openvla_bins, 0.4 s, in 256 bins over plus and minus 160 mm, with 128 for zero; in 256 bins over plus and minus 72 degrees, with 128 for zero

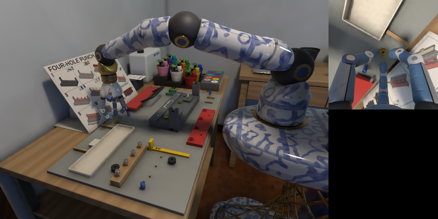R -207 24 859, 4 89 45, -94 -12 32, 26, tips 0 -21 146, 18 10 147, -18 11 147. Base. Camera 453, -3 -89 -45

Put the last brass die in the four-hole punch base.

128 141 135 128 128 128 46 128 128 128 128 128 128 128 128 128 128 128 128
